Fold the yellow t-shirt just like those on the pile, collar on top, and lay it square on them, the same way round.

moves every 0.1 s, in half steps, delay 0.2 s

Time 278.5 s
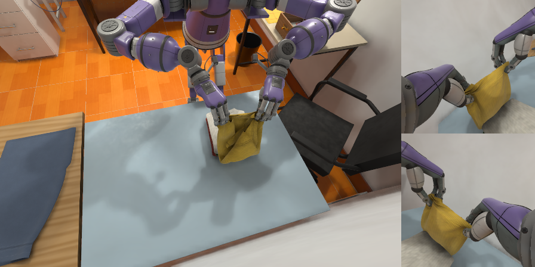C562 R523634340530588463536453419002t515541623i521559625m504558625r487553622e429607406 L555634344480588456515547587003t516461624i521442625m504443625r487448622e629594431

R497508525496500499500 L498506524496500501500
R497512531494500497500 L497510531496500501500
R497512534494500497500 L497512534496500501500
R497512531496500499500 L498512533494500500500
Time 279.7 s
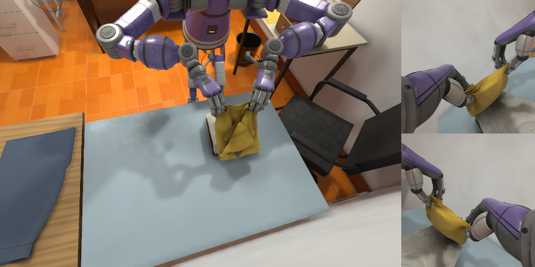C562 R522643357533583456535445424002t515541623i521559625m504558625r487553622e422617413 L554642361479583448514555583003t516461624i521442625m504443625r487448622e635605438

R500510506 L501510507
R500502503
hold
hold
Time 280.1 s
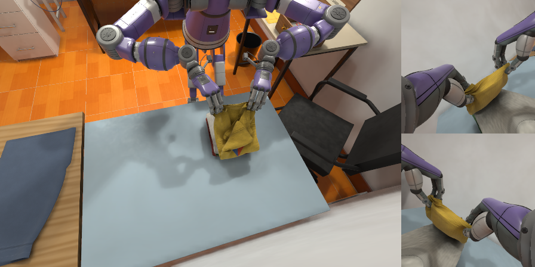C562 R521645359534582455534444425002t515541623i521559625m504558625r487553622e422618414 L553645363479583448514556582003t516461624i521442625m504443625r487448622e635607439

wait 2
R500502506 L497500506499500501500
R498504513499500499500 L497502511497500500500
R496506518 L498508518497500500500
R496508524496502499500 L497510523497502500500
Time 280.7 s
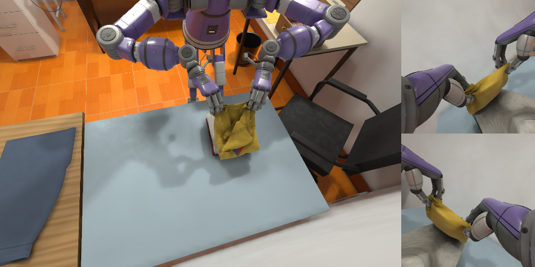C562 R521645360534582455534444425002t515541623i521559625m504558625r487553622e421619415 L553645364479582447514556582003t516461624i521442625m504443625r487448622e636607439

R496512524 L494512523497502500500
R496514524497502500500 L496512521496502501500
R497516520497502500500 L497514520e504508507
R497516517496502499500 L497518517497502500500e501508504
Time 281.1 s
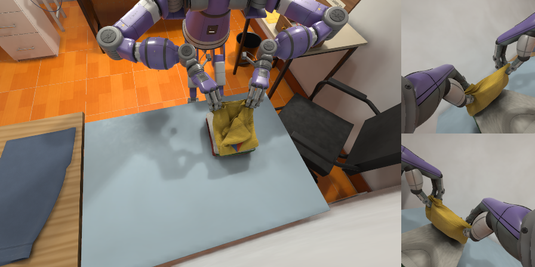C562 R520647365534581452533442425002t515541623i521559625m504558625r487553622e420622417 L552647368478581445515558580003t516461624i521442625m504443625r487448622e637610441

R498520516497500497500 L497520514497500500500
R497522514497500497500 L498522516496500501500
R497524514496500499500 L500524514496500501500
R498526513 L498526513496500501500
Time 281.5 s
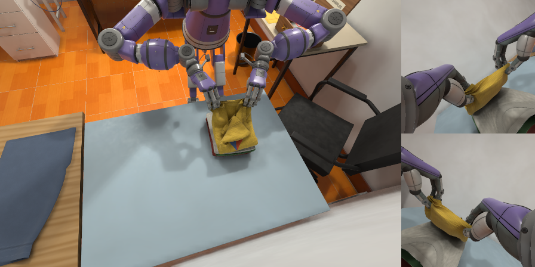C562 R520651368535579450532440427002t515541623i521559625m504558625r487553622e419625420 L552651372477579444515560579003t516461624i521442625m504443625r487448622e637613442

R498526513497500500500 L497526511
R497526511496500499500 L497526511497500500500
R498526510e499510507 L498526510496500501500
R498524510497500497500 L498524510496500501500
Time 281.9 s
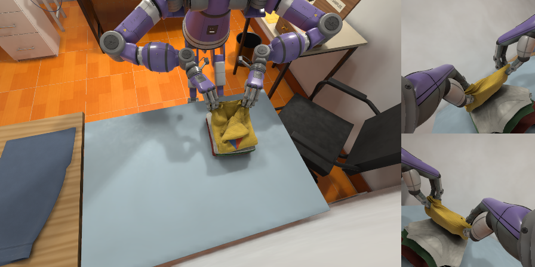C562 R519657371535578448531438428002t515541623i521559625m504558625r487553622e419629422 L551657375477578441514562577003t516461624i521442625m504443625r487448622e637618444

R497524508 L498526510497500500500
R497526508496500499500 L499526507497500500500
R499520504 L499520504497500500500e496510499
R499516504 L499514504497500500500e497506497
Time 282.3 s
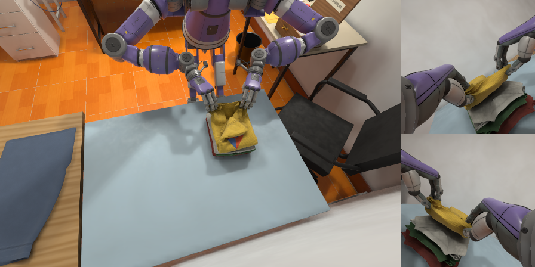C562 R519662373537576446530436430002t515541623i521559625m504558625r487553622e419632424 L551662377477576439514564575003t516461624i521442625m504443625r487448622e636622445

R500508503 L500506503
L499504501
hold
hold
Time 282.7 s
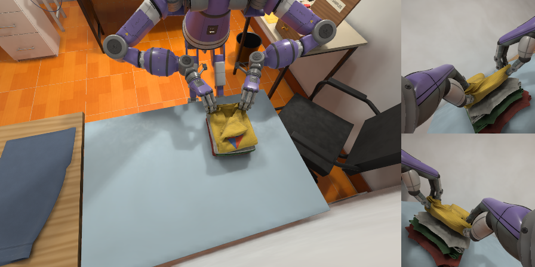C562 R519665374537575445530435430002t515541623i521559625m504558625r487553622e419633425 L551665377477575438514566574003t516461624i521442625m504443625r487448622e636623444

hold
hold
R501490496500498500500 L501492496
R503480492 L502482490503500500500
R503470486504500501500 L503472483
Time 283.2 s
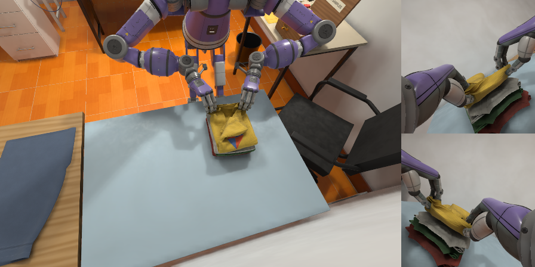C562 R519664373537575446530435431002t515541623i521559625m504558625r487553622e419633425 L551664377477575438514566574003t516461624i521442625m504443625r487448622e636623444

R503464480504500501500 L503464480504498499500
R503462477504498501500 L503462477506498500500
R503462477506498503500e502466482 L503462475506500500500e500466486
R503460477e503466480 L505464473504498499500
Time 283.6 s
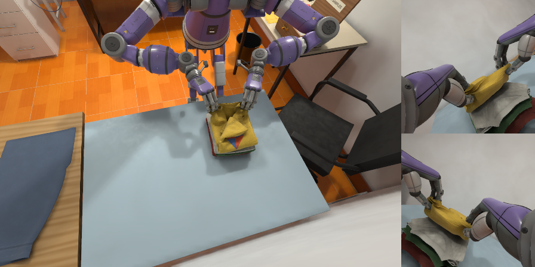C562 R520657370537577448532437429002t515541623i521559625m504558625r487553622e419629422 L551657373477577441514563577003t516461624i521442625m504443625r487448622e636618443

R504464476504500501500 L503466475504498499500
R505464473506500503500 L505468473506500500500
R505464470506498503500 L505468470507500499500
R505466470506498503500 L505468470507500499500
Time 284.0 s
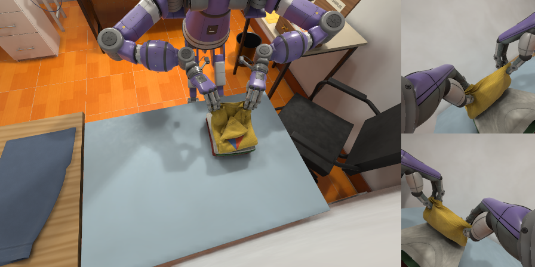C562 R520649364535580451533440427002t515541623i521559625m504558625r487553622e420622418 L552650367478579443513560579003t516461624i521442625m504443625r487448622e636612440

R503466469504500501500 L503468469504500499500
R503466469504500501500 L505472468504500499500
R503466466506500503500 L505472468506500500500
R505468468506500503500 L503472466506500500500e492466486
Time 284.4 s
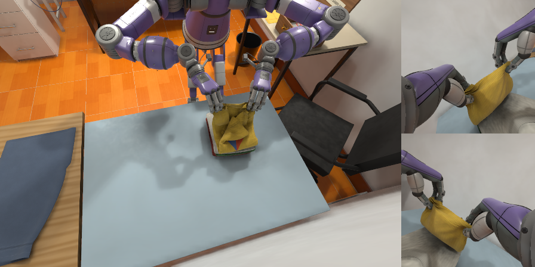C562 R521642358535582455535444425002t515541623i521559625m504558625r487553622e422617414 L553643360479582447514556582003t516461624i521442625m504443625r487448622e635606438

R505468468504500501500 L505472465507500499500
R503470466504502501500 L505474468506500497500
R505470465506502503500e516468482 L503474466504500499500
R505470465506502503500m500496499 L505472465506500500500
